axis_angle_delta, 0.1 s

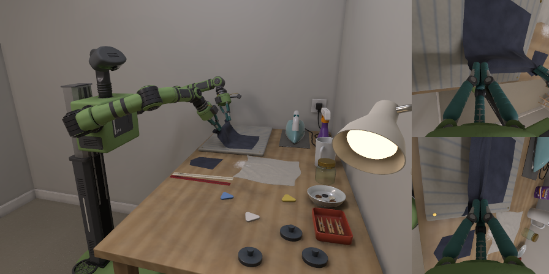R 519 266 117, 43 40 -81, 58 57 59, 3. L 525 465 120, 34 -30 -89, 53 -72 45, 4. Camera 893 -1067 495, -30 91 -29, 95 31 -3

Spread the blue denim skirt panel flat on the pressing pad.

right position: -4.0 0.0 -5.3; rotation: -0.38 0.92 0.12 8.2; gripper: 0.2
left position: -4.1 0.1 -5.4; rotation: 0.13 0.85 -0.50 6.4; gripper: 0.2
